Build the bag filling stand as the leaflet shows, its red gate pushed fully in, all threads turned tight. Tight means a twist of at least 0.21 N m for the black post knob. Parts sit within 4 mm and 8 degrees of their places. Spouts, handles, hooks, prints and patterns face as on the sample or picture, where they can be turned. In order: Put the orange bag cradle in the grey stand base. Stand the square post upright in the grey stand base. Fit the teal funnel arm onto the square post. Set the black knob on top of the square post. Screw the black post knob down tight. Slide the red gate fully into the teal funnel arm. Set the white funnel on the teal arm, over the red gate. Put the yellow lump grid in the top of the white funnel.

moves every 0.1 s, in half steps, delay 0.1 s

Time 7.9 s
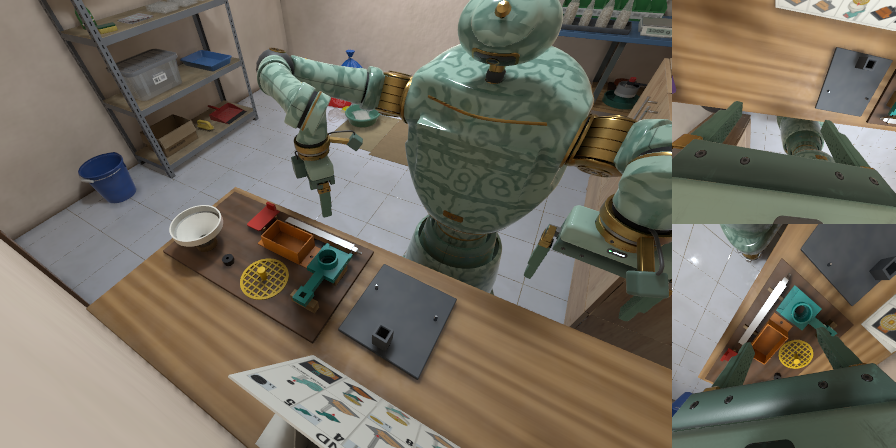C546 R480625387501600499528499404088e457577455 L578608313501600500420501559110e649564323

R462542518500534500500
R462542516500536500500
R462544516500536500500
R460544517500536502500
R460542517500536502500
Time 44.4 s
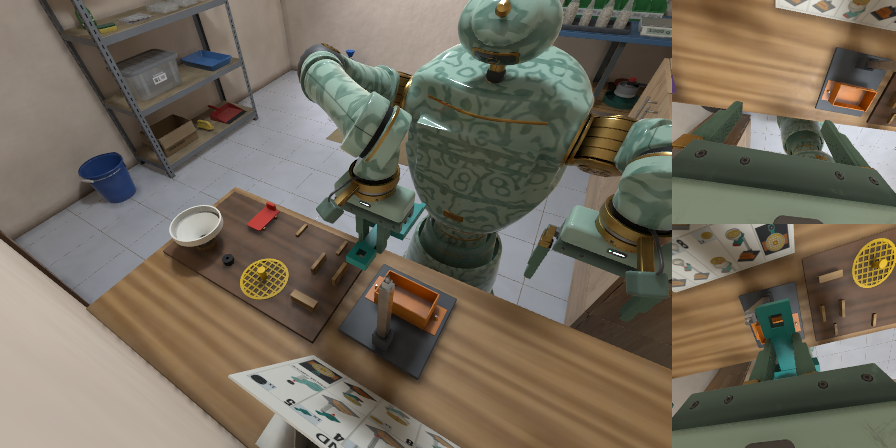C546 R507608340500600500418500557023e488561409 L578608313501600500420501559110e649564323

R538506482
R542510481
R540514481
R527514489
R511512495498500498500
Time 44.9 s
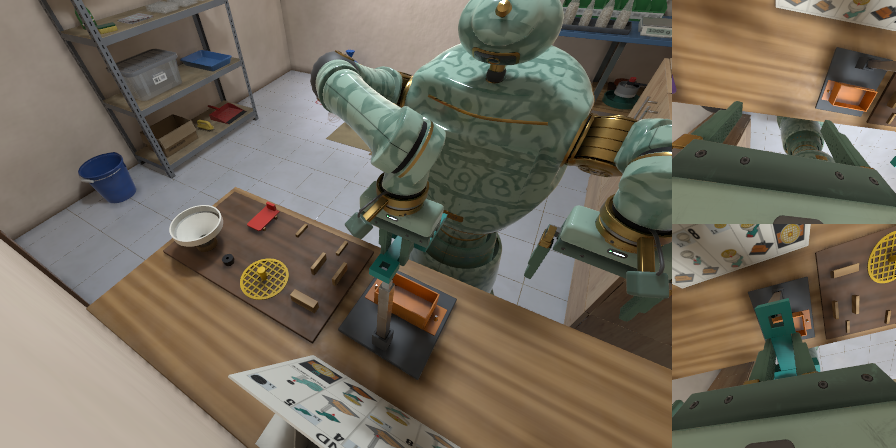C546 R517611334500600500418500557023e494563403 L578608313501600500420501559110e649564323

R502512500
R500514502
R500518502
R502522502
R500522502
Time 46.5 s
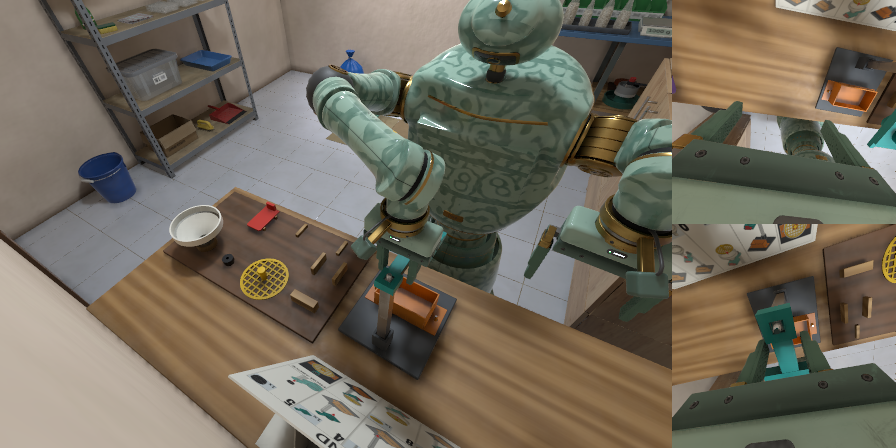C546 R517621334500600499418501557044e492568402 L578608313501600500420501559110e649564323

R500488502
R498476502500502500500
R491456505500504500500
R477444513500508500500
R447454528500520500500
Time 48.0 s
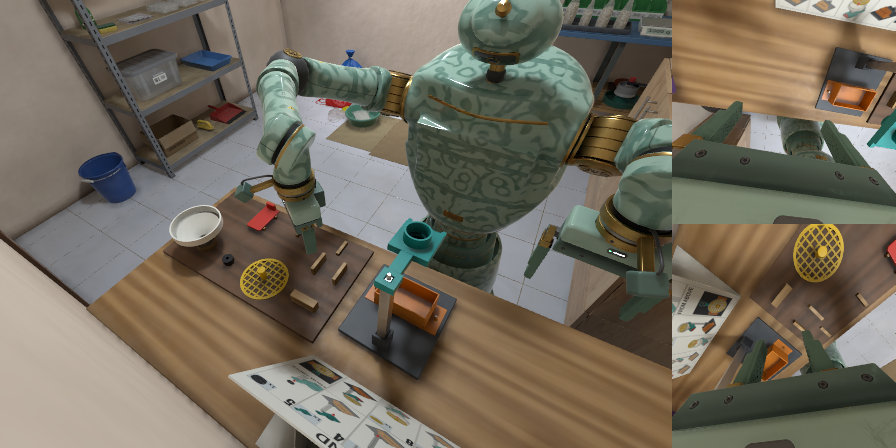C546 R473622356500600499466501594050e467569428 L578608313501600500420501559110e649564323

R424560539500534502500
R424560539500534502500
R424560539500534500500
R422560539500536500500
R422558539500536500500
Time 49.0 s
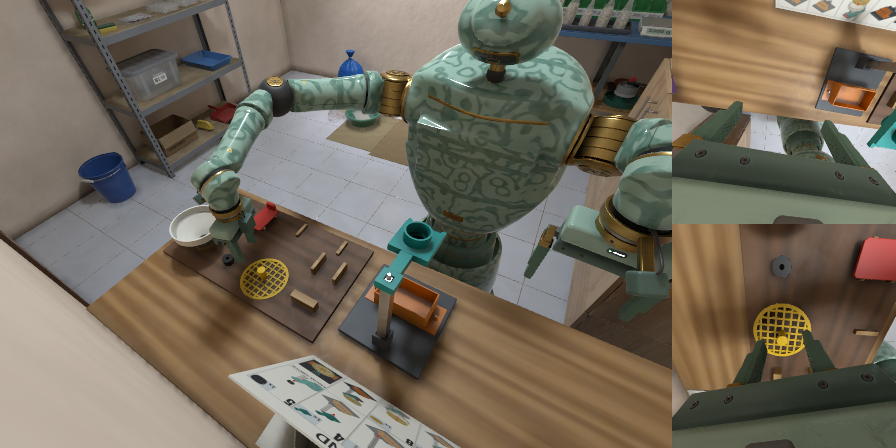C546 R430653377501600499530500595050e456589444 L578608313501600500420501559110e649564323

R424526537500530500500
R441516529500522502500
R460508519500516502500
R479502510
R492500503
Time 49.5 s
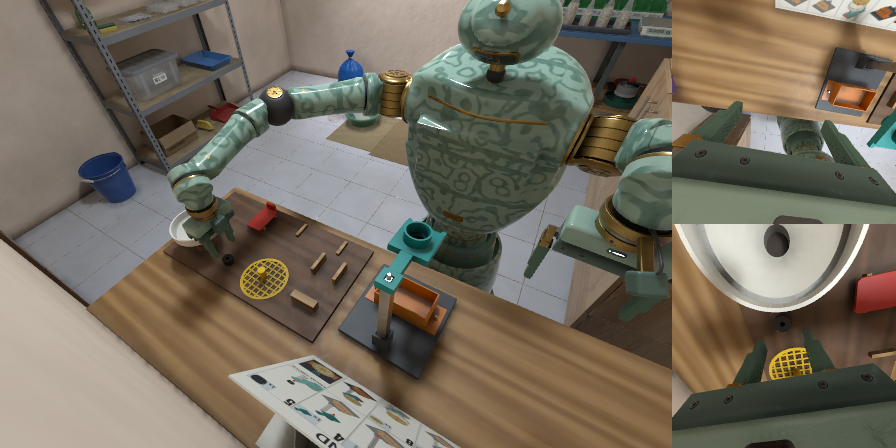C546 R413660386501600500553500585050e455594444 L578608313501600500420501559110e649564323

hold
hold
hold
R500506502500502500500
R500516502
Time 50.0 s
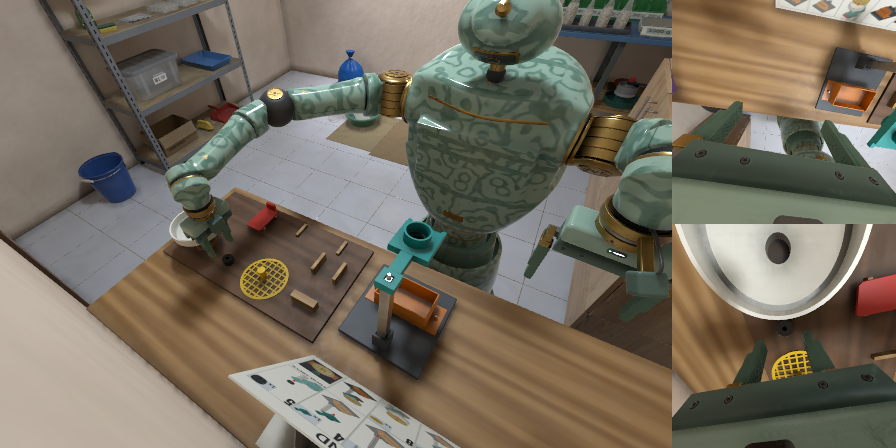C546 R412660387500600500553500585050e455595443 L578608313501600500420501559110e649564323

R502534500500500502500
R502546500
R502550500
R500548502
R500536502
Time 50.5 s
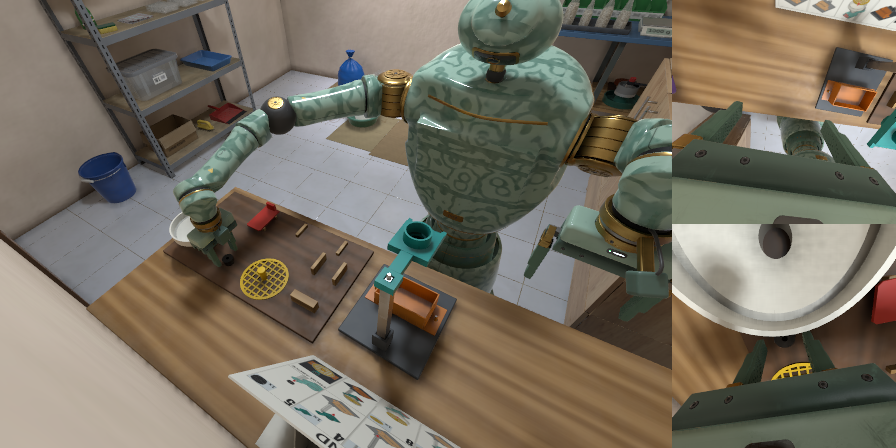C546 R412672387500600500554500584050e455601442 L578608313501600500420501559110e649564323

R500522500
R500508500
hold
R502500502
R502500500500500500492
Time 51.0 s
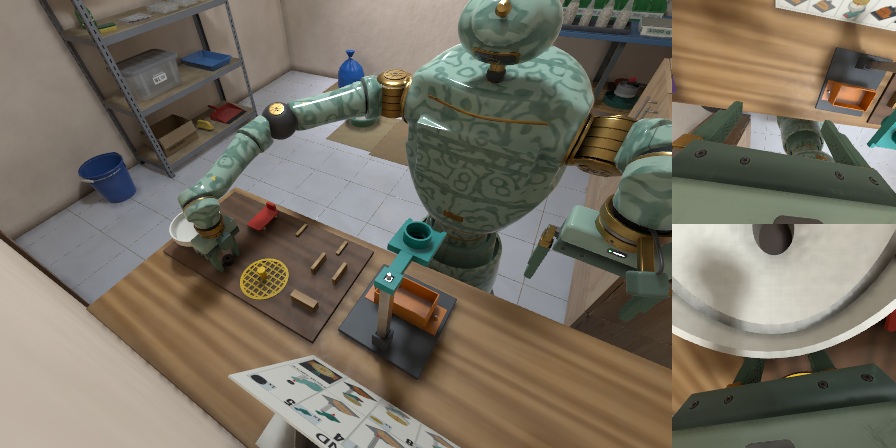C546 R412675387499600500554500584050e456603441 L578608313501600500420501559110e649564323

hold
R500498500500500500492
hold
R500498502500500500492
hold
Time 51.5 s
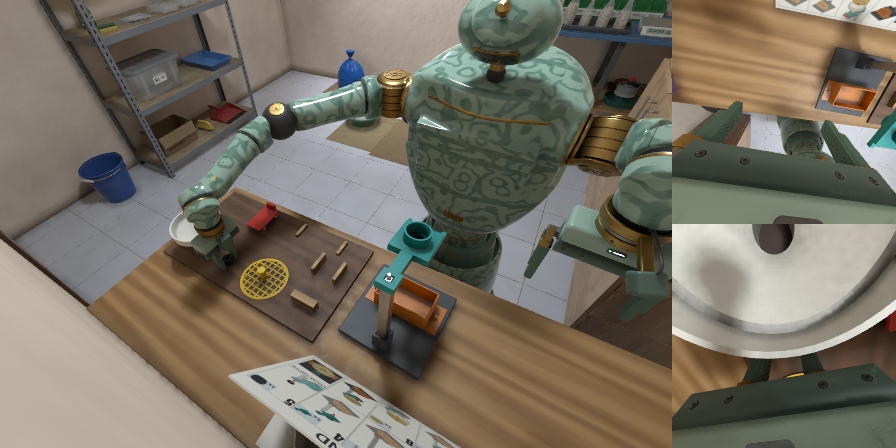C546 R412675387500600500554500584029e456603441 L578608313501600500420501559110e649564323

R500498500500500500492
hold
hold
hold
R502488502
R502472502
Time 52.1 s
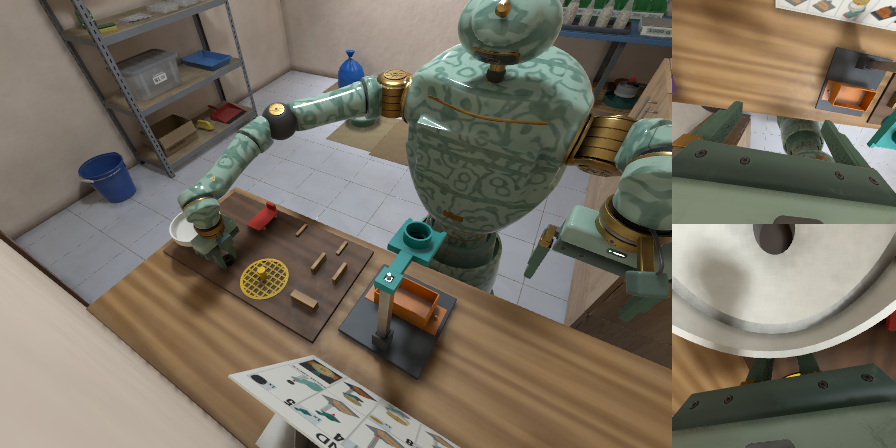C546 R412675387500600500554500584029e456603441 L578608313501600500420501559110e649564323

R506448499
R513430492500496500500
R536422480500490500500
R563426467500484500500
R580436457500478500500e504456498
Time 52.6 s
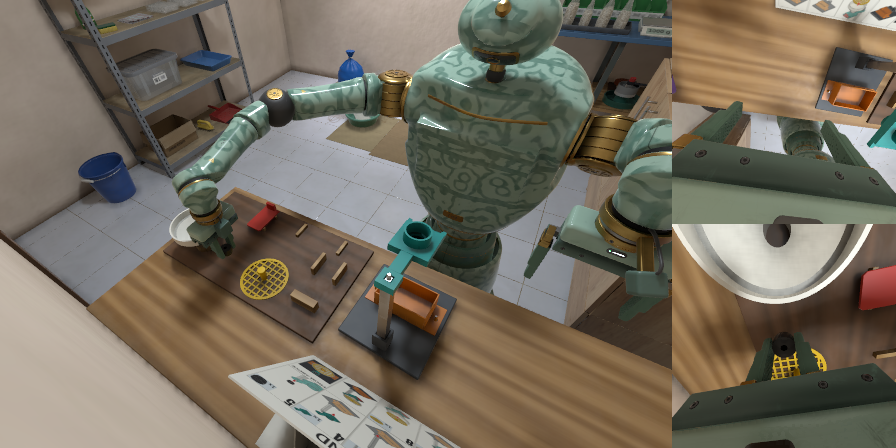C546 R417660383499600500550501587029e455595444 L578608313501600500420501559110e649564323

R587444452500476500500e509456491
R587450452500474500500
R587448452500474500500
R587450452500476498500
R589450452500476498500
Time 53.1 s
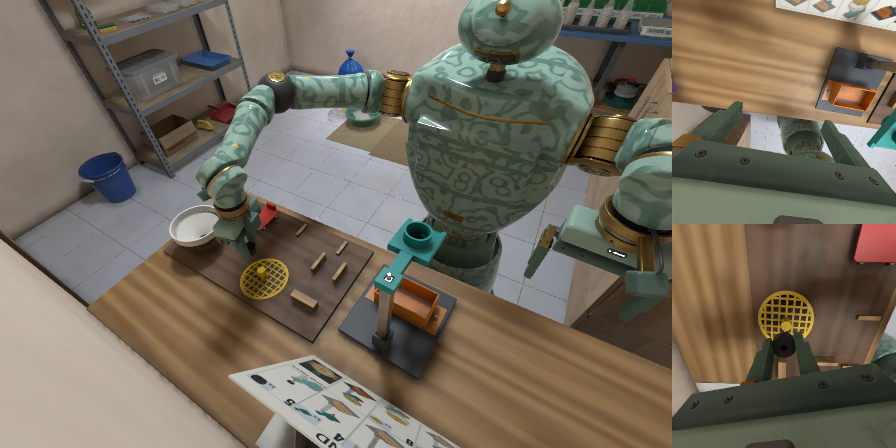C546 R440645370498600499529501596029e457584441 L578608313501600500420501559110e649564323

R589448452500476500500
R587448452500476500500
R587450452500476500500
R587450450500474500500
R587450452500474500500
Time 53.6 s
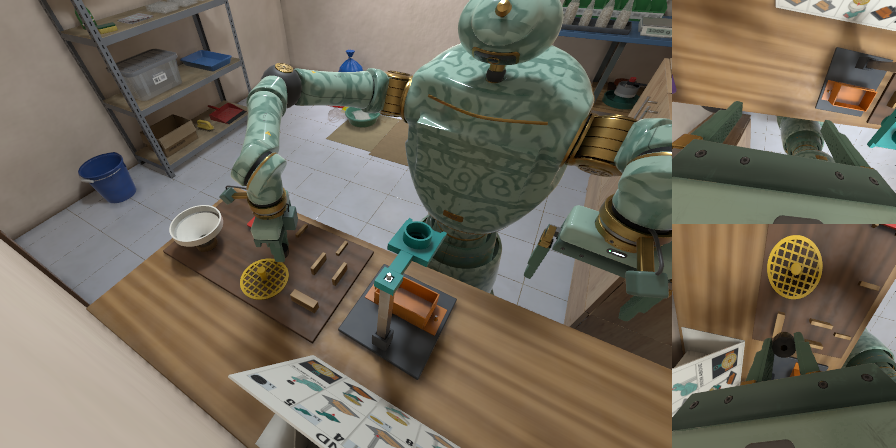C546 R463632357498600499507501600029e463576431 L578608313501600500420501559110e649564323

R587448452500476500500
R587448452500476500500
R587450452500476498500
R587448450498476498500
R587450452498476500500
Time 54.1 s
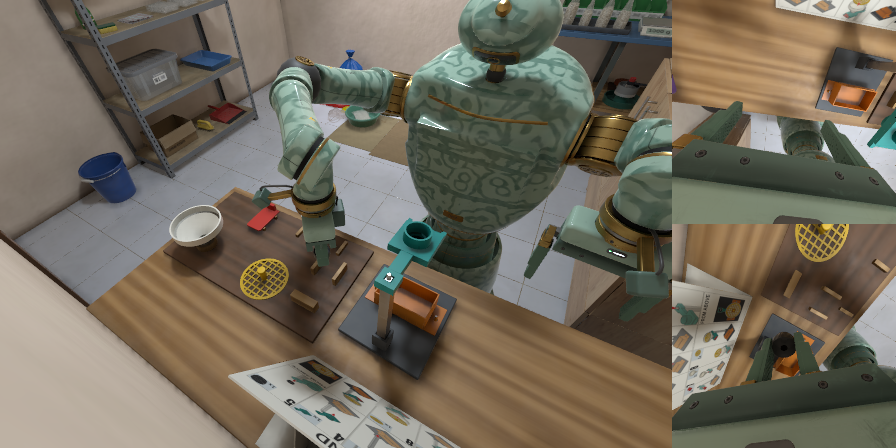C546 R486619343499600499484500599029e475569416 L578608313501600500420501559110e649564323

R587450452500476500500
R585450452500476500500
R578454457498478500500
R564462465498482500500
R545472475500486500500
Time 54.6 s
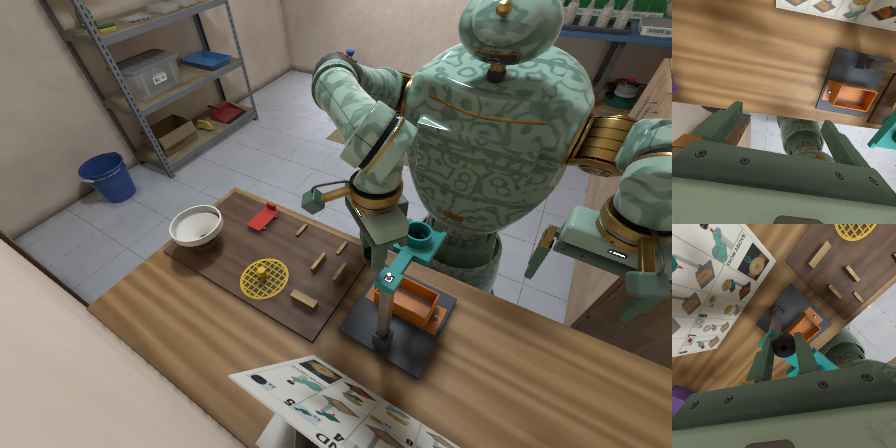C546 R508606331499600499463501593029e495563403 L578608313501600500420501559110e649564323

R528484485500492500500
R513492492
R504496500
hold
R500500502
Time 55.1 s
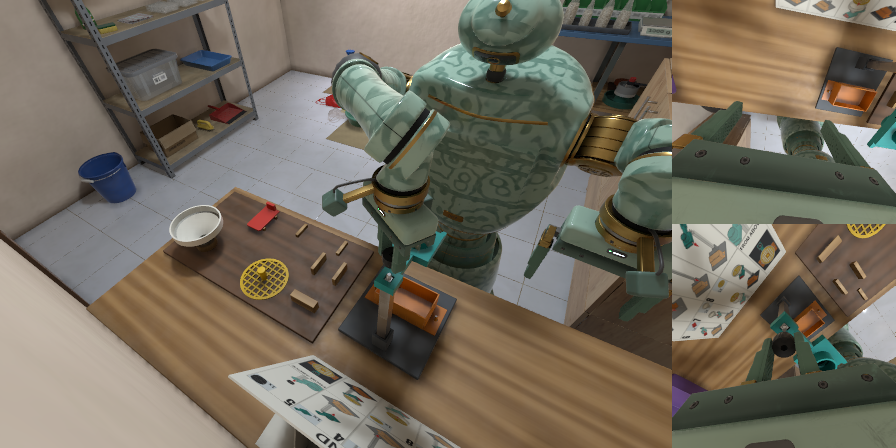C546 R513603328499600499458501591029e504563398 L578608313501600500420501559110e649564323

hold
hold
hold
R498500500
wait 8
R500504502500498500500
R502512502
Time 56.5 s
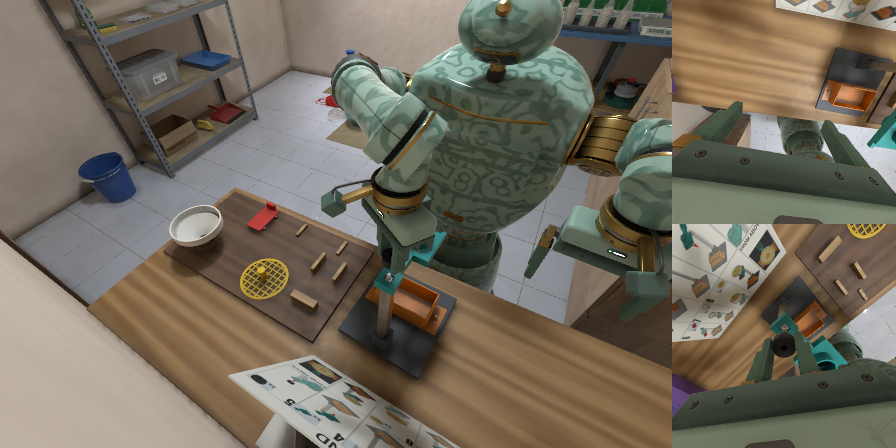C546 R513603327499600499458501591029e504563398 L578608313501600500420501559110e649564323

R502524504
R500530504498500500500
R500526502
R500518500
R500512500
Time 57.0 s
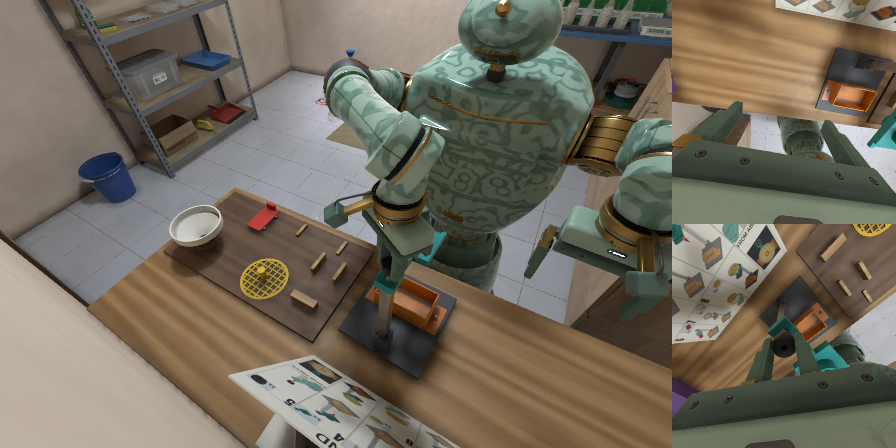C546 R513609328499600498458501591029e500565399 L578608313501600500420501559110e649564323

R500508502
R500510502
R500514502
R500512502
R500508500
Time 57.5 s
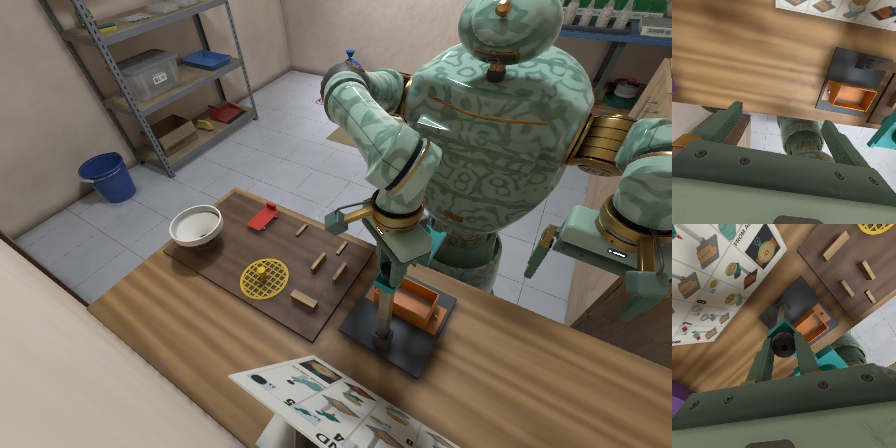C546 R513613328499600498458501591029e498567399 L578608313501600500420501559110e649564323

hold
hold
hold
R500504502500538498500
R500504502500578498500
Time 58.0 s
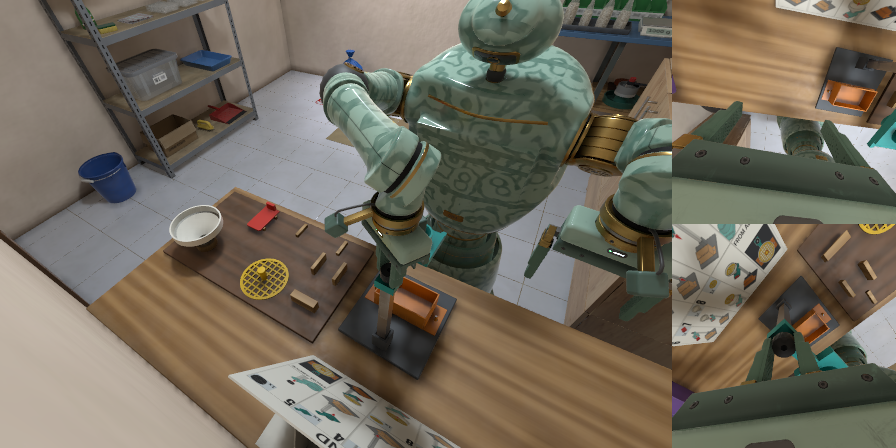C546 R513613328499600498460502592029e498567399 L578608313501600500420501559110e649564323

R502504502500594498500
R502504502500596498500
R502504502500596498500
R502504502500596498500
R502504502500596498500
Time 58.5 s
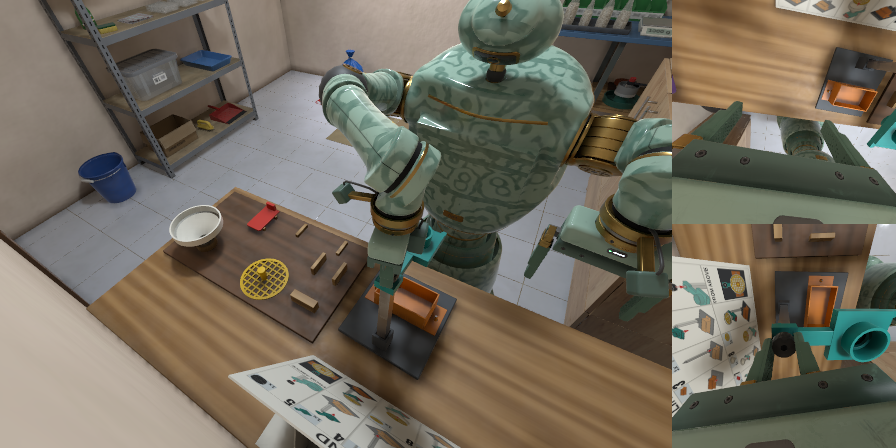C546 R513613328499600498543503590029e498567399 L578608313501600500420501559110e649564323

R502504502500596498500
R502504502500596498500
R502504502498596498500
R502504502498598498500
R500504502500592498512
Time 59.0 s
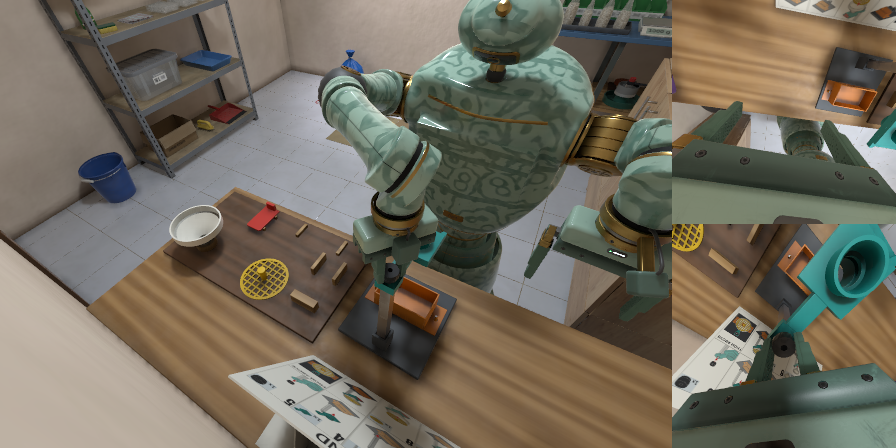C546 R513613328499600498597502525029e498568399 L578608313501600500420501559110e649564323

R500504502500558498500
hold
hold
R502498502500492500500
R502498500500456500500
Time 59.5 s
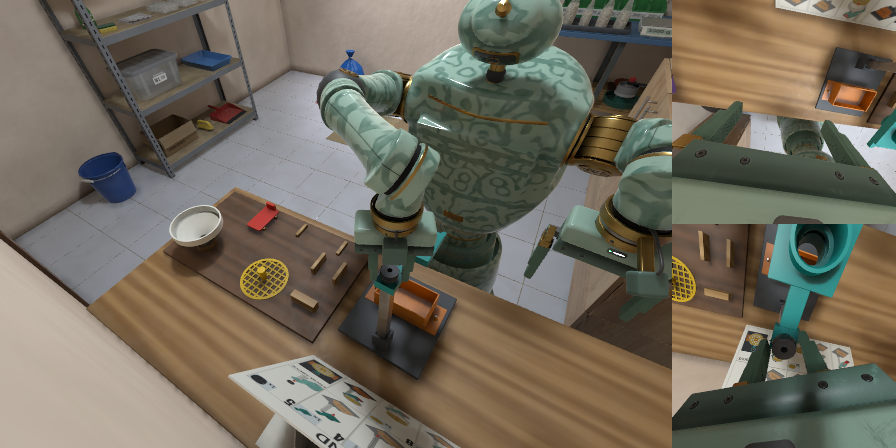C546 R513614328499600498600501491041e497569399 L578608313501600500420501559110e649564323

R500498500500416502500
R500498502500396502500
R500498502502392502500
R500498500502390502500
R500500500500390502500
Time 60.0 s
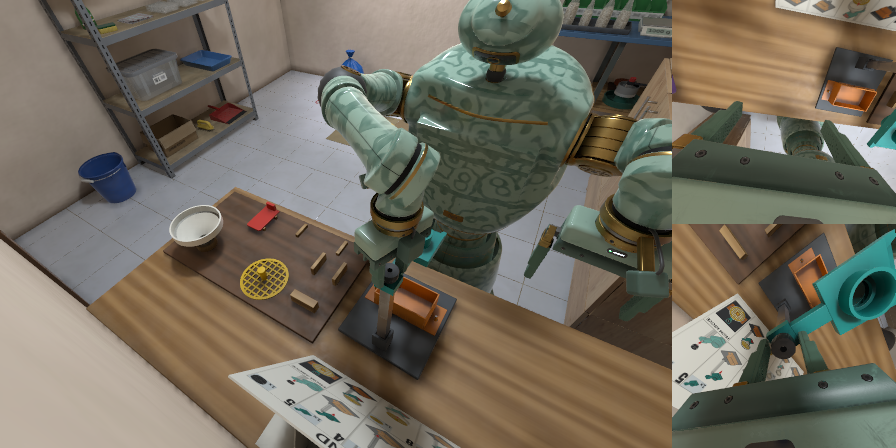C546 R513614328499600498575502566041e497568399 L578608313501600500420501559110e649564323

R500500502500392502500
R500498502500392502500
R500498500502392502500
R500498500502392502500
R500498502500390502500
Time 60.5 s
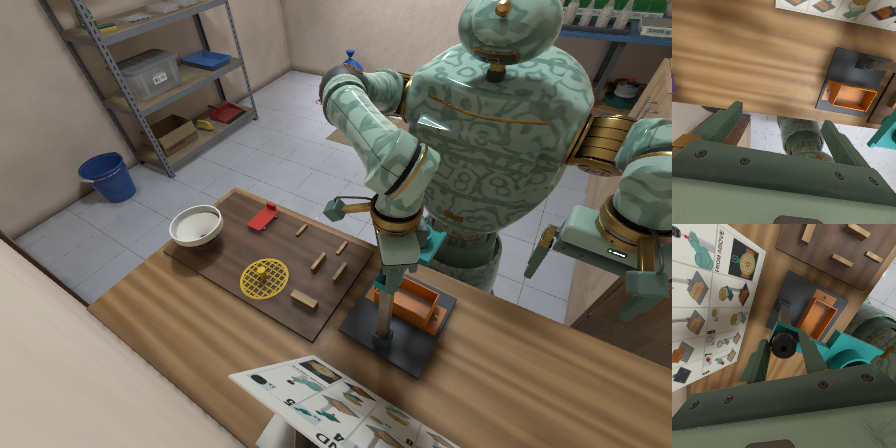C546 R513614328499600498475501597041e499567399 L578608313501600500420501559110e649564323

R500498502500392502500
R500498502500392502500
R502500500500390502500
R502500500500390502500
R500498502502392502500
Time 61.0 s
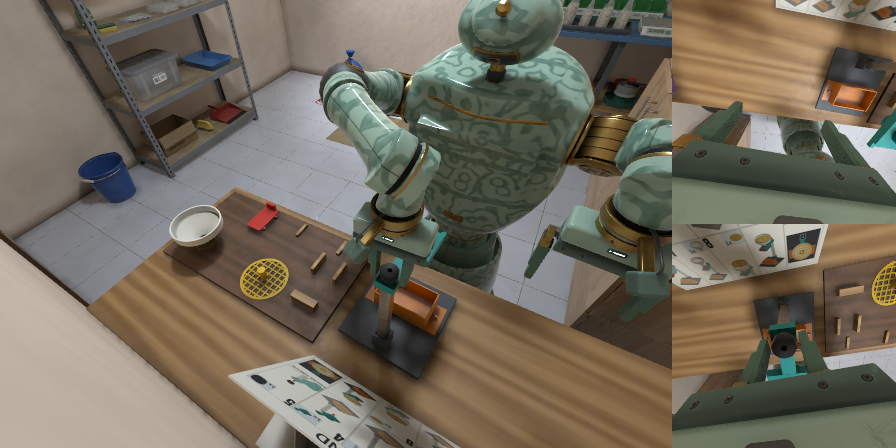C546 R513614328499600498408500540041e498566399 L578608313501600500420501559110e649564323

R500498502502392502500
R500498502500392502500
R502498502500392502500
R500498502502392502500
R500498500502390502500
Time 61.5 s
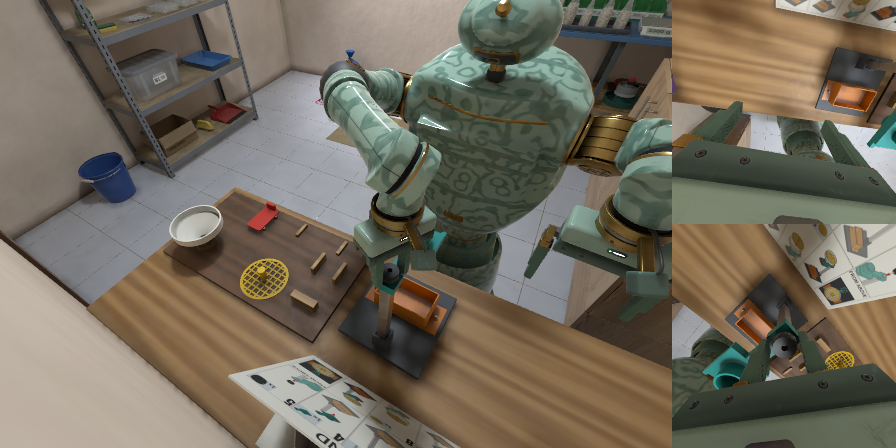C546 R513614328499600498417498445041e499566399 L578608313501600500420501559110e649564323

R500498500500392502500
R502498502500390502500
R502498502502392502500
R500500500502392502500
R500500500502392502500
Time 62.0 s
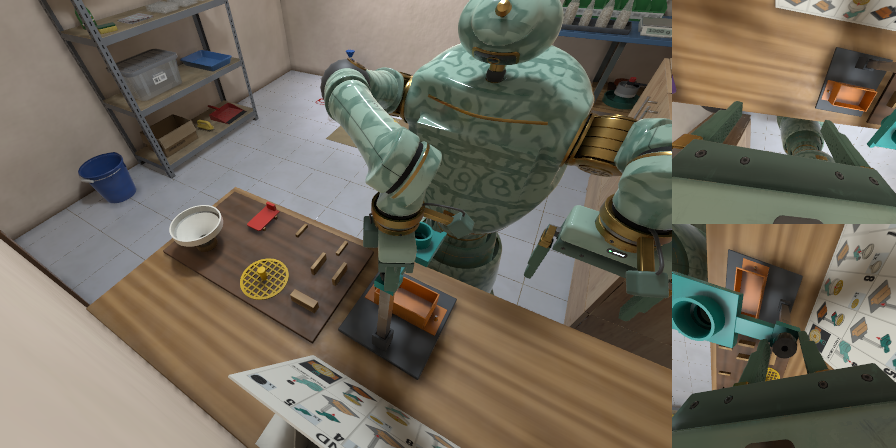C546 R513614328499600498502498400041e499565399 L578608313501600500420501559110e649564323

R500500502502392502500
R500498502500398500500
R500498502500436500500
R500498502500476500500
hold
